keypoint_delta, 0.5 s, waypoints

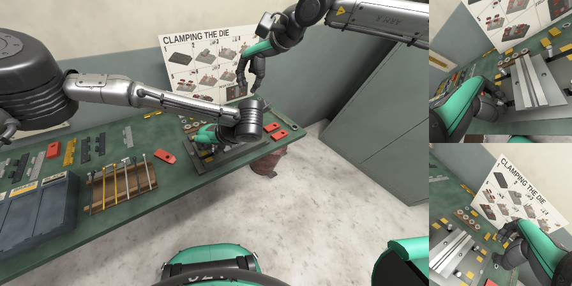R 108 224 427, 0 100 0, -57 0 82, 30, tips 15 24 124, 24 69 125, 6 69 125, -10 40 66, -21 39 60. L 0 372 284, -1 100 -1, 73 0 -69, 1, tips 15 -36 124, 24 -52 125, 6 -54 125, -10 -43 56, -22 -42 51. Base. Camera 427, 1 76 65, 100 -1 0

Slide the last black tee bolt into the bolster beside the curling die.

R500500500502500497497500505t500500500i500500500m500500500r500500499l500500500 L516500509497500503504500497t501491497i498504498m500505498r499499500l500500500 B500500500
